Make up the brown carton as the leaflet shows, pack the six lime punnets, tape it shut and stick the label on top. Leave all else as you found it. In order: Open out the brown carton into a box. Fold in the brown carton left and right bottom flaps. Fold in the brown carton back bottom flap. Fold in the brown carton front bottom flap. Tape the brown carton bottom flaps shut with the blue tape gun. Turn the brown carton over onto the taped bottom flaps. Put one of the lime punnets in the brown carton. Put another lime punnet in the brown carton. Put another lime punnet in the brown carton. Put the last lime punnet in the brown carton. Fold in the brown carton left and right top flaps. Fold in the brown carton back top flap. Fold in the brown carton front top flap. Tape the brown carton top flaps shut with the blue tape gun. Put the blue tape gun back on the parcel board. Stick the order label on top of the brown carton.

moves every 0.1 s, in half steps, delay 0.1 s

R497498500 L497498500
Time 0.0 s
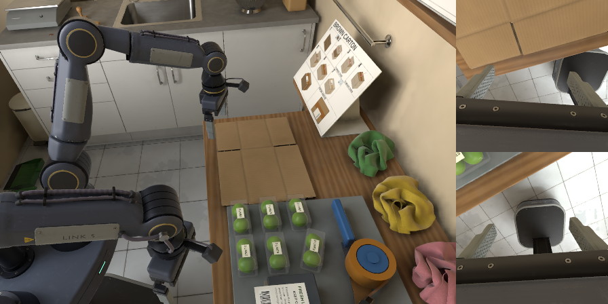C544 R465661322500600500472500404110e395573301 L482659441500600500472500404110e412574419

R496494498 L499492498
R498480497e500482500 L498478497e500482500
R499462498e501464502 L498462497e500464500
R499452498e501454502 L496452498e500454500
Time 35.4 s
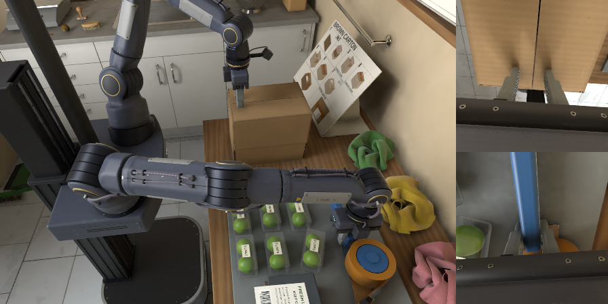C544 R569695357500600500600500507022e492623352 L500647454500600500509500400037e437560491

hold
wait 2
R498458501
R498416501
R500388500 L497518502
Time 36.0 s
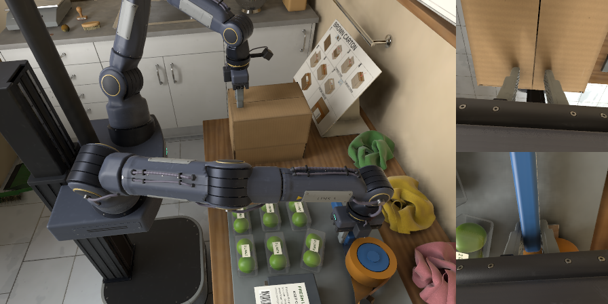C544 R569687357500600501600500507022e492619352 L500647454500600500509500400037e437560491

R496392508502500499500
R496400549517498499500
R492412593536494500500
R491418620546492499500
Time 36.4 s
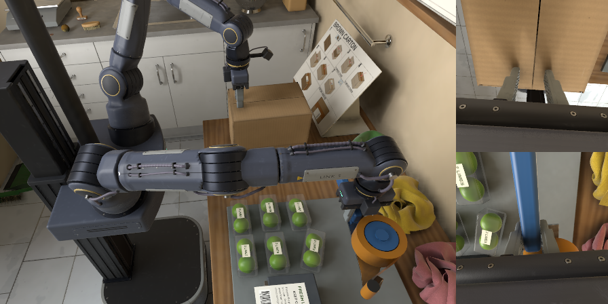C544 R569667366500599514600499509022e490612354 L500647454500600500509500400037e437560491

R488418620547492498500
R487416622547492498500
R488418620546494499500
R489416621547494498500
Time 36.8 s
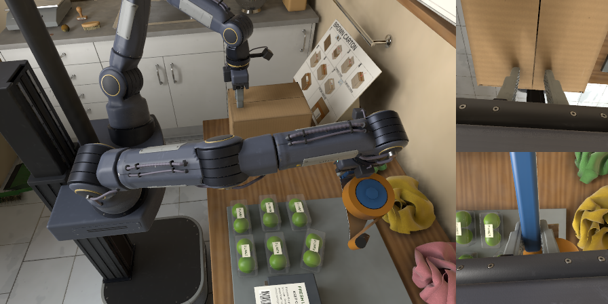C544 R566651391498589546599495513022e490609356 L500647454500600500509500400037e437560491

R488416620548494500500
R489414618548494500500
R489414618547492498500
R489412618549492497500
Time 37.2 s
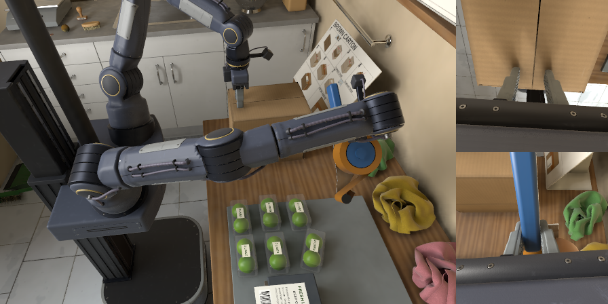C544 R564634415495568573598491515022e491609361 L500647454500600500509500400037e437560491

R487412618550494499500
R488418614548496500500
R487422615548496500500e513522533
R490442616548496500500e516538533
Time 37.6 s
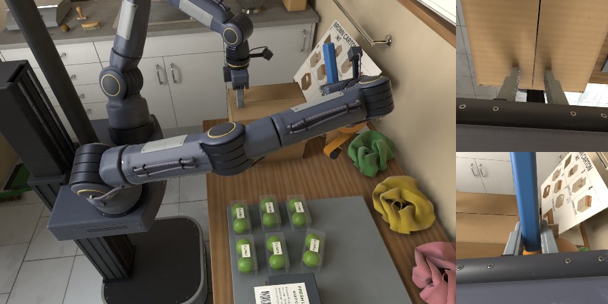C544 R562617439491538592598485515022e493612367 L500647454500600500509500400037e437560491

R493464616548498503500e515546532
R494486615548500503500
R493498610545500502500
R496502569530500502500
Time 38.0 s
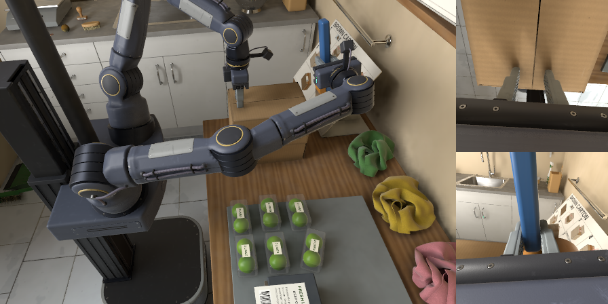C544 R561613463489505599598482511022e496622375 L500647454500600500509500400037e437560491

R498500527
R500498500
hold
hold
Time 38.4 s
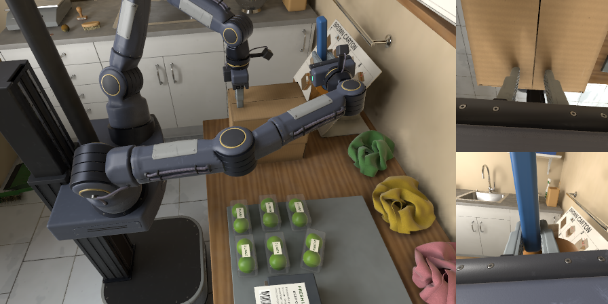C544 R561613466490500599598483510022e496624377 L500647454500600500509500400037e437560491

hold
R480498498500500497500
R465500495502502496500
R463500491
R469498494500500497500
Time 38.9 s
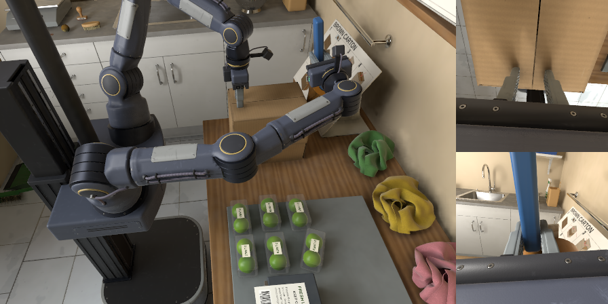C544 R557613466491500600598481509022e496625366 L500647454500600500509500400037e437560491

R475486497501498494500
R474472500499498493500
R469464499500498490500
R465464497501498489500
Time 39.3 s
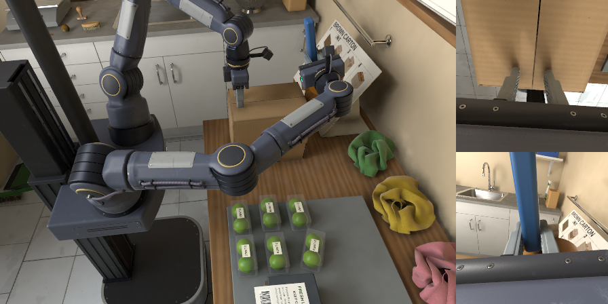C544 R553610465491500600596474509022e494622361 L500647454500600500509500400037e437560491

R468466498501498489500
R470466498503498490500
R480462501
R490466500
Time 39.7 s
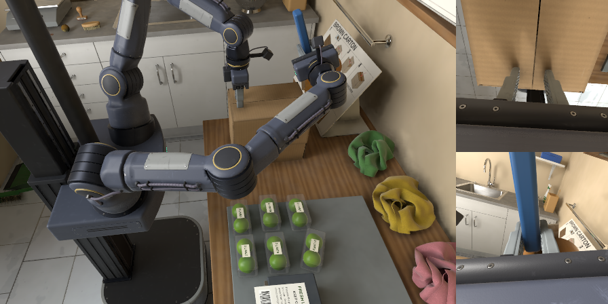C544 R547604464491500600593464509022e493619358 L500647454500600500509500400037e437560491

R491474502499498506500
R487488500499500506500
R478496497499500506500
R465496497499500511500
